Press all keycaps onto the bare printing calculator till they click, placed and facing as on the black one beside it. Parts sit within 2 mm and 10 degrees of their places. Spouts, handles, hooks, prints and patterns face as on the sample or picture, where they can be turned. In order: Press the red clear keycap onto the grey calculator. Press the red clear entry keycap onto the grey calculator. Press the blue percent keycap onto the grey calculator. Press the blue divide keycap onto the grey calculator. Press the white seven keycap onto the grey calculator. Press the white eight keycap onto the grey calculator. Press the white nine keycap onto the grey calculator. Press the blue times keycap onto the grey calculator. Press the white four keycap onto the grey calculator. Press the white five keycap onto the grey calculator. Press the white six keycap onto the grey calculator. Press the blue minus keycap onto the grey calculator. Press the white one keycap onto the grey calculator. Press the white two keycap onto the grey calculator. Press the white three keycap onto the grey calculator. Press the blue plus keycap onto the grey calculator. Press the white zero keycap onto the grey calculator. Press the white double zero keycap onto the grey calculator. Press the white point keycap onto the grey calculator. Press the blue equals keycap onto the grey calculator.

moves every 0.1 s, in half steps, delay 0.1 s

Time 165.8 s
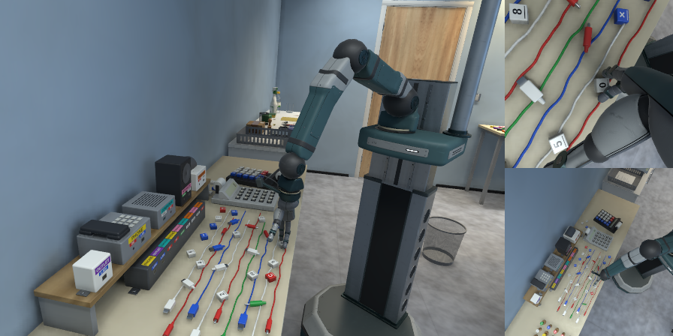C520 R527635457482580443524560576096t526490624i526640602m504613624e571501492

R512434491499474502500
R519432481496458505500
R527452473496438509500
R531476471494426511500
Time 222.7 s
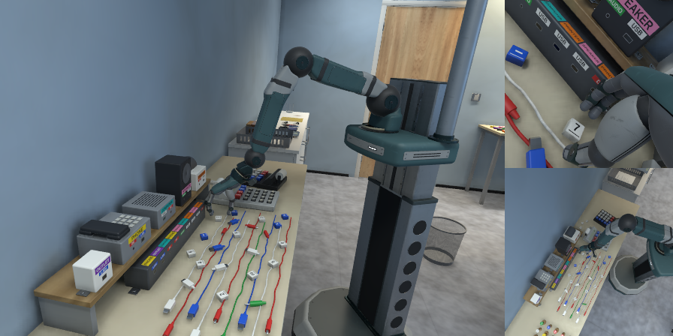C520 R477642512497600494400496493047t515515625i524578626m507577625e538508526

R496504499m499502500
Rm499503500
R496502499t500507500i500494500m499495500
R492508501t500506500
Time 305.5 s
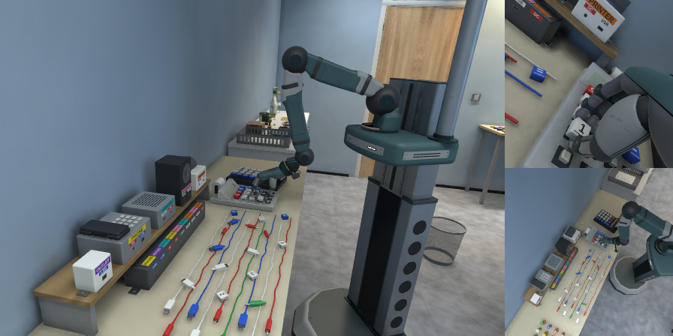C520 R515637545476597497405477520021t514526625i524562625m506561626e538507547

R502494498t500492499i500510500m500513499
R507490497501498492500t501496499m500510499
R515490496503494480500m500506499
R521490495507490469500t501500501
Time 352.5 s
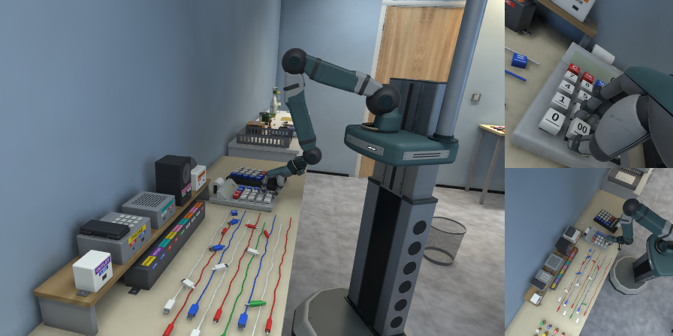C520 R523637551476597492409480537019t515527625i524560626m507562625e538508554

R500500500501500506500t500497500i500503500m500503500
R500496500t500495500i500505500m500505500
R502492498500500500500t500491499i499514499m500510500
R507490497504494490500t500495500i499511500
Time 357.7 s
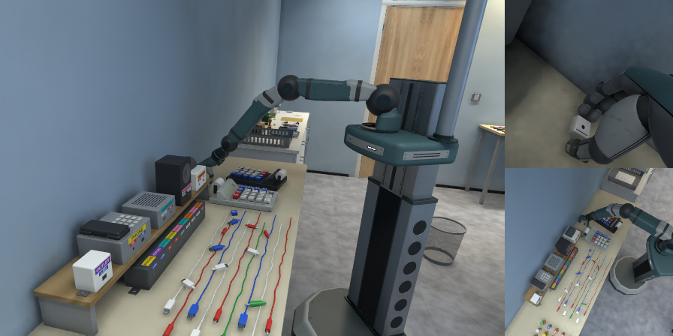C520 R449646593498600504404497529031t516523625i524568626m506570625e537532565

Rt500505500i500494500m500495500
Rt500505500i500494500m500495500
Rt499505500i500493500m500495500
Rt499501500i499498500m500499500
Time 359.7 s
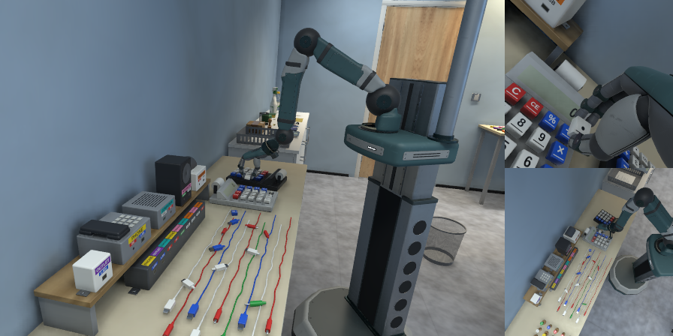C520 R506625567485598508405483524019t515529625i524561626m507564625e549490558

R596520457501496504500
R574538465502496502500t502511497
R542544480
R516540490500498500500
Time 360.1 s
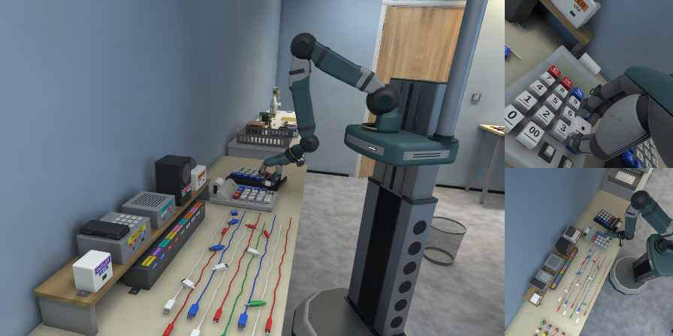C520 R525630559481598508404480521019t515529625i524561626m507564625e543499557

R503524496
hold
R500502500
hold
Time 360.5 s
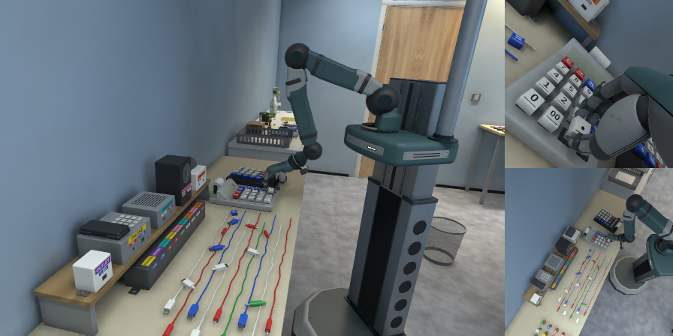C520 R525634558481598508404480521019t516529625i524561626m507563625e541503557

R500500502498502502500
R499502504485516504500
R501506506475526506500
R501512506481520505500
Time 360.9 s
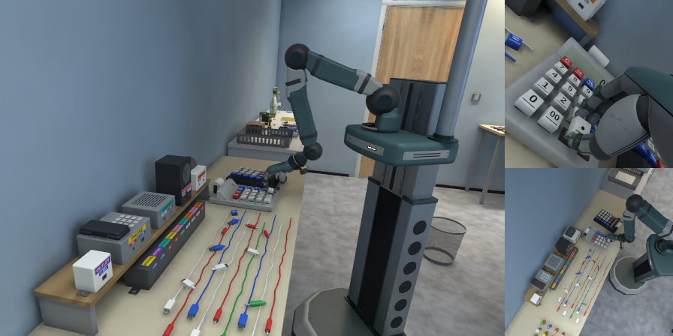C520 R525635558480598503407480530019t516529625i524561626m507563625e541504559

R501516504491510503500
R500512500
R500508500
hold
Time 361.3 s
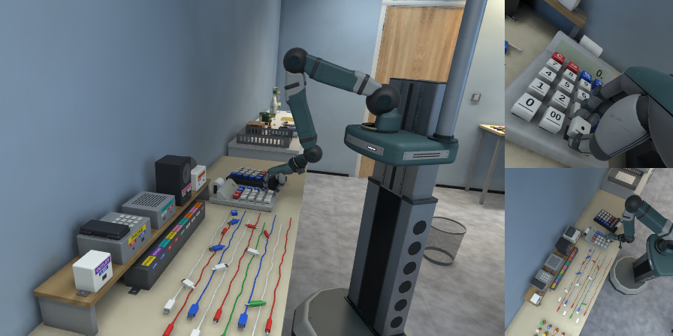C520 R525637559478597498409480537019t516529625i524561626m507563625e540507560

hold
hold
R500500500502500502500t501506499i499497499m500498499
R500500500501500504500t500501500i500499500m500499500
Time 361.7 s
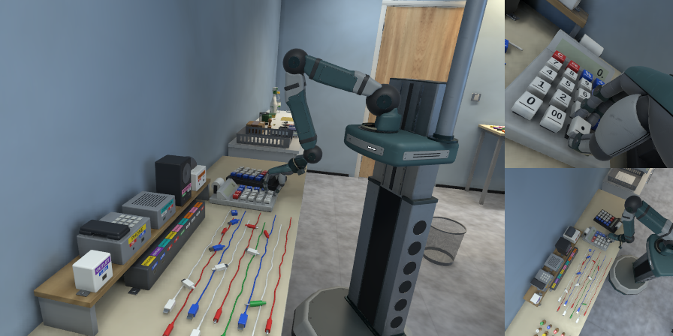C520 R525638559477597498409479537019t516528625i524561626m507564625e540508560

R500500500501500504500t500498500i500502500m500502500
R502500498501500504500t500496500i500504500m500505500
R502496498501500504500t500492500i500511500m500510500
R502492498500500500500m500507500
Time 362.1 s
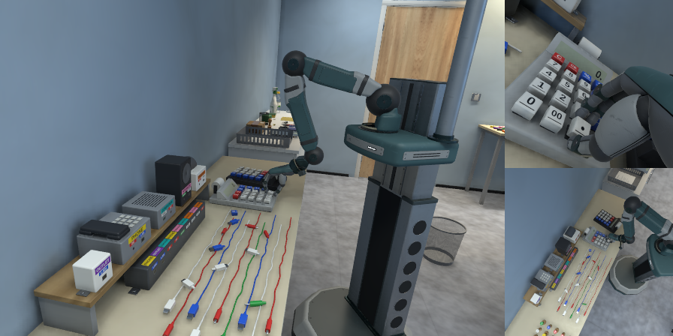C520 R526637559474597499410476537028t516524625i524565626m507568625e540510560

R504488499502496490500t500497500i500508500
R511486496503492480500i499503499
R520488491503488468500i499500499
R522490489502484464500
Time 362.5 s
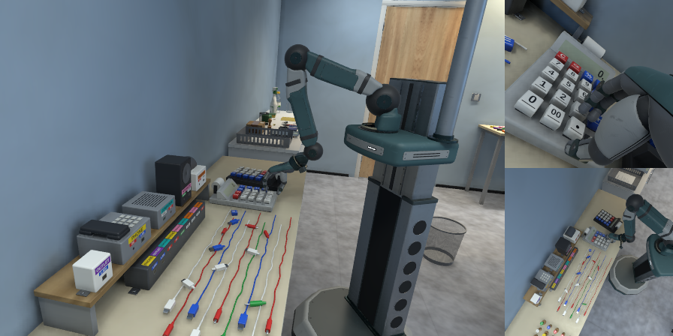C520 R528635558488599500406488532037t516521625i524573625m507572625e543500558

R515498492502488474500
R507510497500494486500
R502522500
R500528500
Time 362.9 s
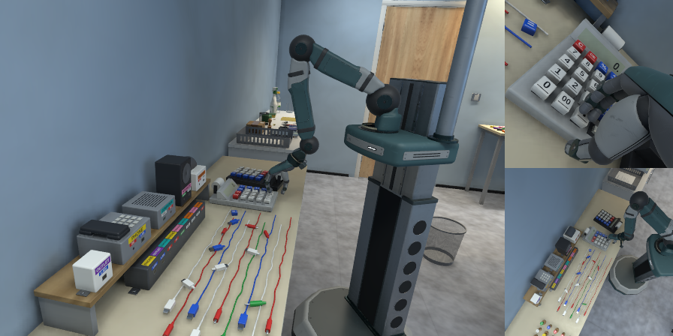C520 R531636557500600500403500526035t516521625i524571624m507571624e545496557

R502530500
R504530501i501502502
Ri501503502m500504502
R506526499i501505503m500505503
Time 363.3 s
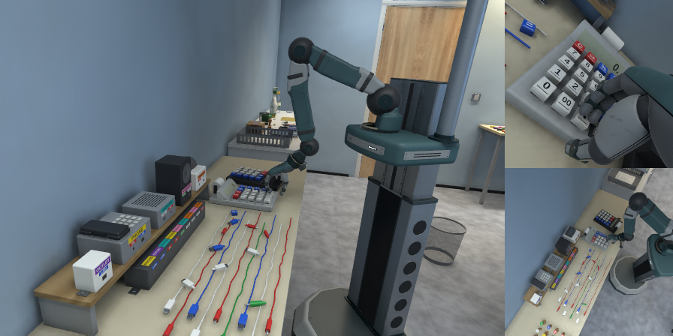C520 R530637557497600500404497526033t516521625i523569623m506569623e544498557

R506514499m500506503
R506500501i501506503m500506503
R502490500i501505502
R500486500i501504501
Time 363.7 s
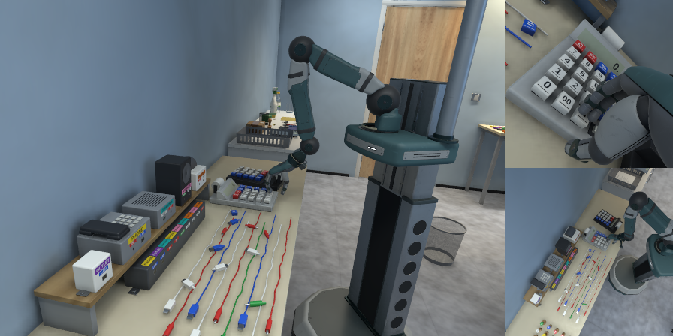C520 R531635557500600500404500526038t516521625i524574626m506574626e545496557

R500486502i500500499m500499500
Ri500498499m500498499
Ri500497499
R500500500m500498499
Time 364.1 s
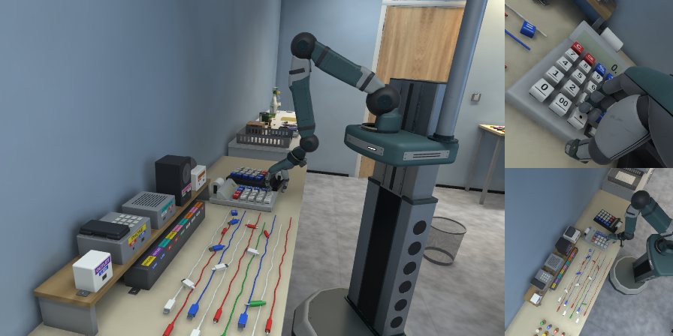C520 R531634557501600500403500526037t516521625i524573626m506573626e546494557

R498498498t500495500i500505500m500505500
R491488492500496500500t500494500
R477480482502490500500m500505500
R450486460504480501500
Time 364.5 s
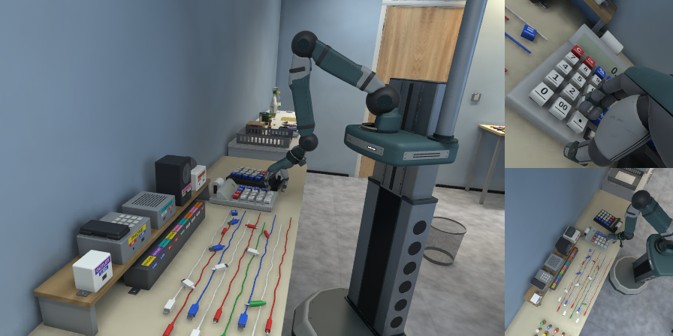C520 R529631555500600501403500523046t515516625i524578626m506578626e547491554

R423494439504472501500
R407500426506468503500
R401500421506468503500
R402500419506470503500
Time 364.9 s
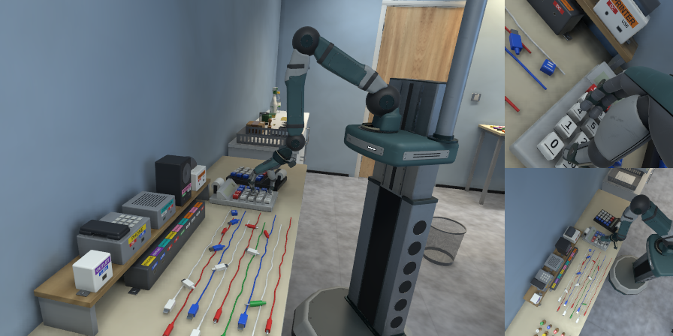C520 R510631541499600505400499501048t515515625i524578626m506578625e545491542

R404504420506472503500
R416526430506476503500
R436548445504482503500
R465552468
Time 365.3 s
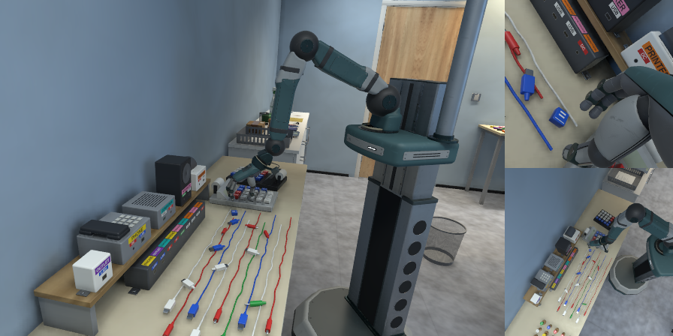C520 R492636528497600508401498483048t515515625i524578626m506578625e541498533

R486540486
R499522496500500502500
hold
hold
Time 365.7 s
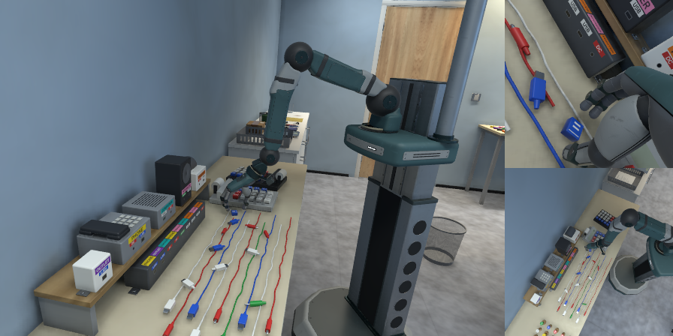C520 R491642526496600508402497482048t515515625i524578626m506578625e539504532

hold
R498508502t500507500i500494500m500495500
R496518501
R496522501t500507500i500494500m500495500
R498520500t500506500i500494500m500495500
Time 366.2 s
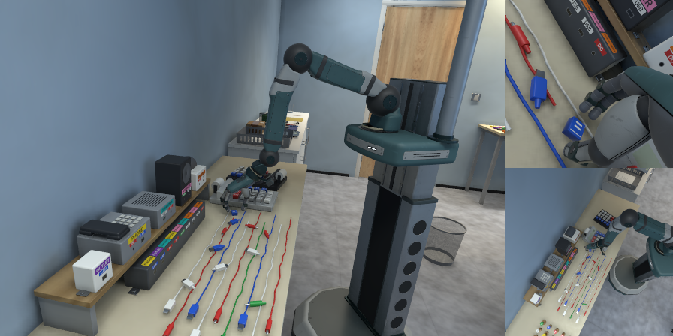C520 R490644526496600508402497482038t516521625i524573626m506574625e538506532

R498512500t500505500i500494500m500495500
R498504500t499505500i500494500m500495500
Rt499505500i500494500m500495500
R498500500t500506500i500494500m500495500
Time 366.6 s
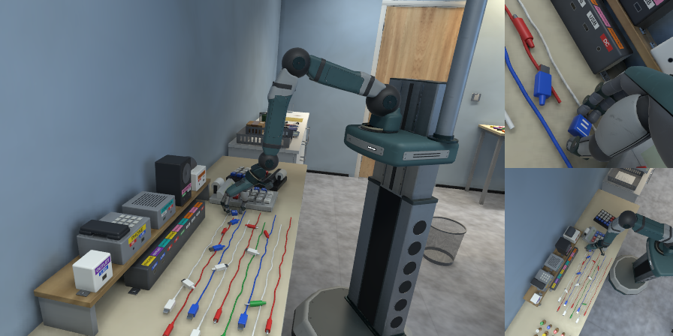C520 R490646526496600508402497482026t515526625i524566626m506569625e537508532

R498500500t500506500i500494500m500495500
Rt500501500i500498500m500494500
Rt500504499i499497499m500499499
Rt501509497i499496498m500498498
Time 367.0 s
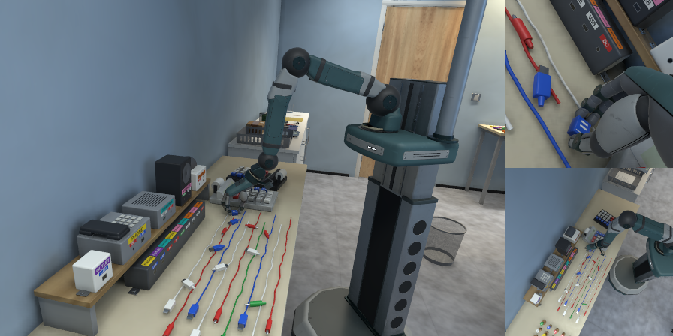C520 R489646526495600508402497482020t515528625i525563626m506564626e537508532

R500498500t501513496i499494498m500497498
R502484502
R507464509500502500500
R528440529500506502500
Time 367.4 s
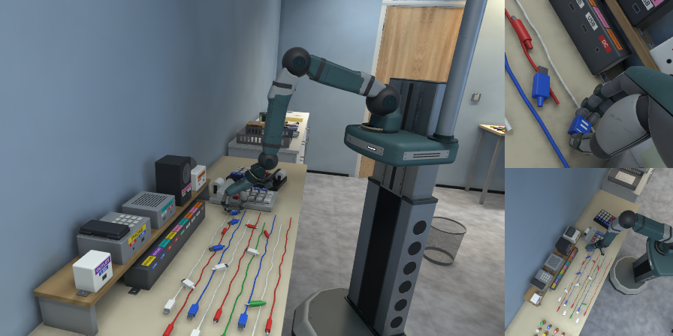C520 R489644526495600508402497482019t515530624i524563626m507565625e538504532

R549424550499510506500
R568444570500516510500
R578476583500520510500
R583496590500524510500
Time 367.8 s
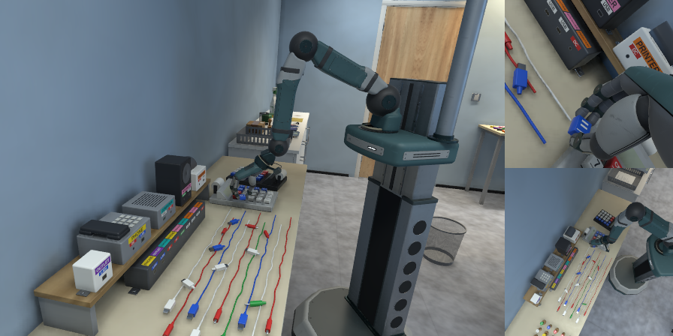C520 R501631537491599509401491491019t515530624i524563626m507565625e544494540

R584500593502526511500
R585500591502526511500
R583500588503528509500
R569502574503524507500
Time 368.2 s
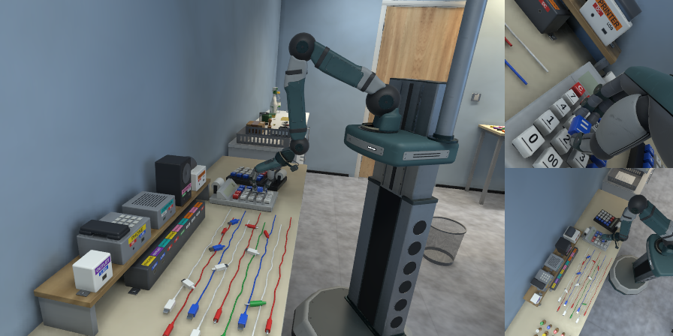C520 R518631556485598512402484510019t515530624i524563626m507565625e544496555

R552504557503518507500t502510498m499495498
R529514533504512503500
R512522516
R503516505
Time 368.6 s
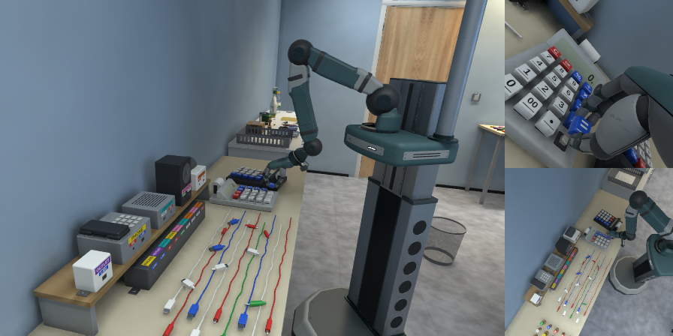C520 R527633566483597515404480521019t515530625i524563626m506564625e544502563

hold
hold
R500502502496504501500
R498506502493508503500
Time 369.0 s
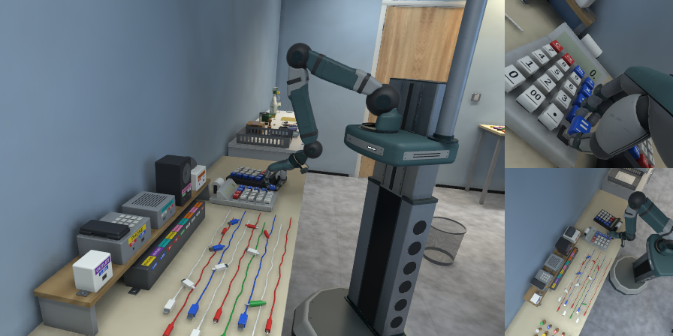C520 R528634566483597515404480521019t515530625i524563626m506564625e543503563

R498512502
R500516500498502502500
R502514498
R500508500
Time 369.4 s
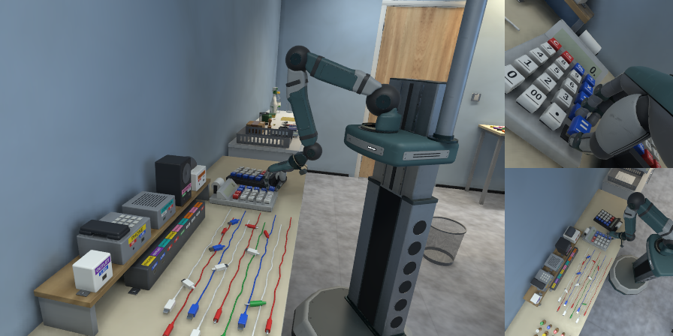C520 R527637566482598513406479526019t515530625i524563626m506564625e542506564

hold
R500502500
hold
hold
R500500500500500502500t500508498i499495499m500497499
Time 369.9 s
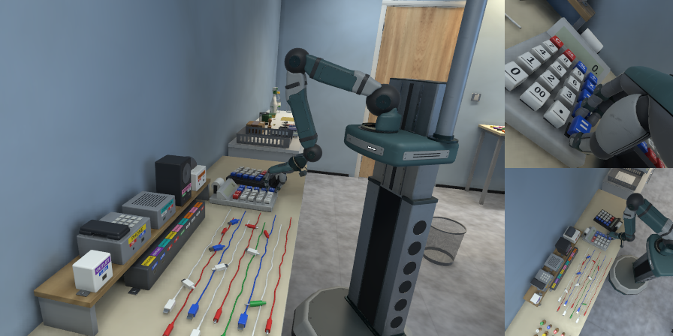C520 R527638566482598513406479525019t515530625i524563626m506564625e542507564

R502500500501500504500t500503500i500498500m500499500
R502500500501500504500t500499500i500501500m500501500
R502500500501500504500t500497500i500503500m500503500
R500496500t500495500i500506500m500505500
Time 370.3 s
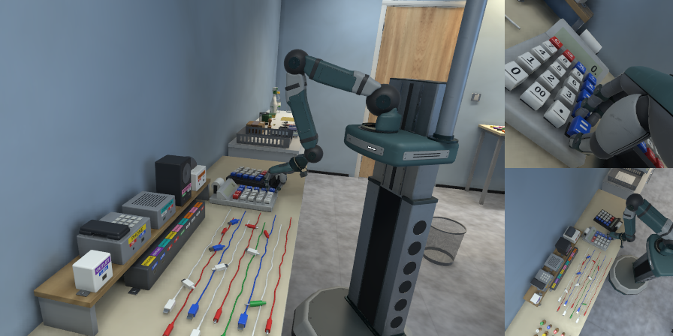C520 R527638566480597513406477526021t515528625i525564626m506565625e541509564

R500490500500500500500t500491499i500511499m500509500
R507488497495502493500t500494499i499509499m500505500
R513486496488506484500
R519488495482508475500i499500500
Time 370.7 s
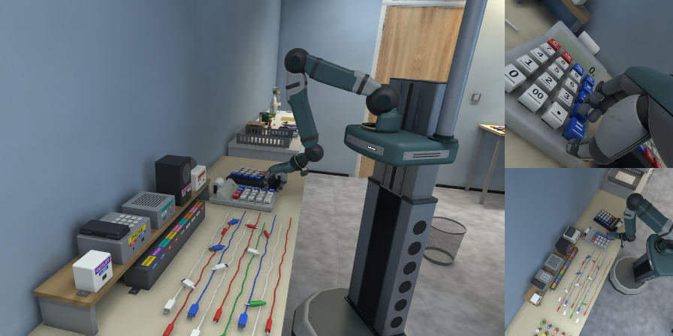C520 R529636566483598511406480527037t515521624i524573625m506573625e543503564

R521490493480510471500
R515500496485508477500i500498500
R508510499
R502522500
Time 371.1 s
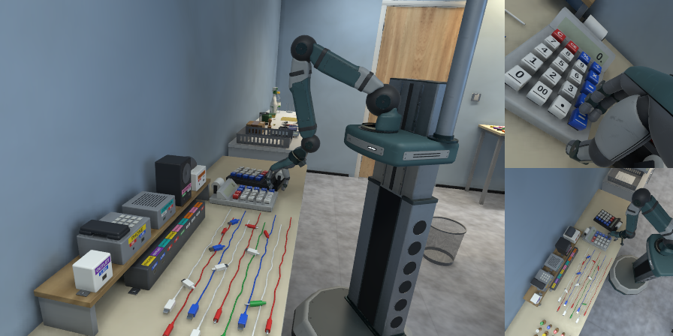C520 R533635564500600501406499534037t515521624i523572625m506572625e547496563

R500528500
R500528498498500498500m501501501
R504530499i501503502m501503502
hold
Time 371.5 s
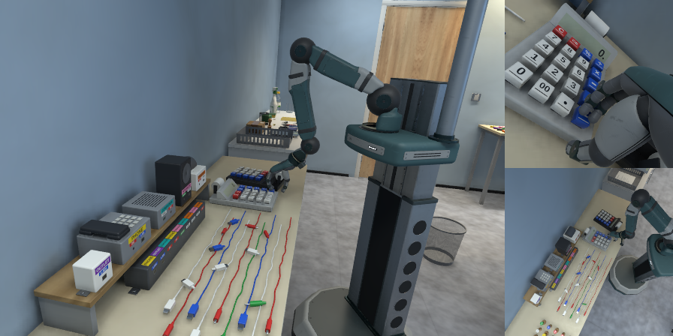C520 R532637565497600501406497535033t515521624i523569623m506569623e546498564

R506526499i501505503m501505503
R504514499i501506503m501506503
R504500499
R502490498i501506502m501505502
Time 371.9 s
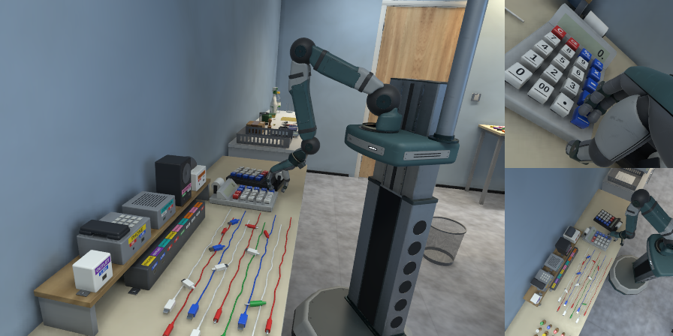C520 R533636565498600500406498535035t515521624i523570625m506571625e546497563

R500486500m500504501
R500486500i500500499m500500499
Ri500497499m499498499
Rm500497499
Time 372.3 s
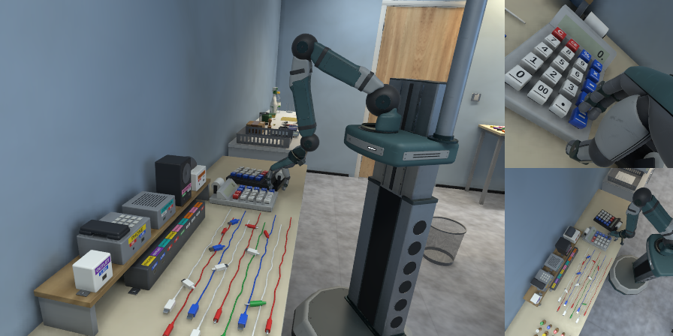C520 R533634564500600500406500534039t515521624i524575626m507575626e548494563

hold
Rt500494500i500506499m500505499
R500490502t500482501i500518500m500518500
R499476506500502500500t500479500i500521500m500521500
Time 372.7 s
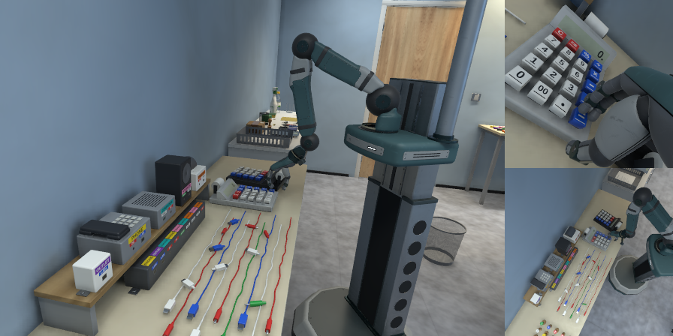C520 R533634564500600500406500534042t515518624i524576626m507575625e548493563

R498446522500506500500
R499418546500512500500
R496404572500520500500
R497408585500522500500
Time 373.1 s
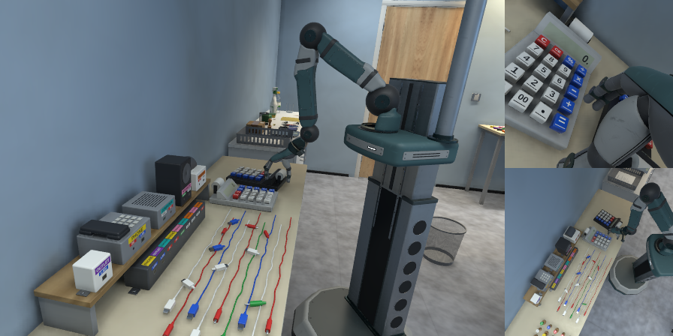C520 R532620571500600500409500540079t515500624i524594626m507594625e562477563

R497434568500518500500
R499464542500510500500
R499488520
hold
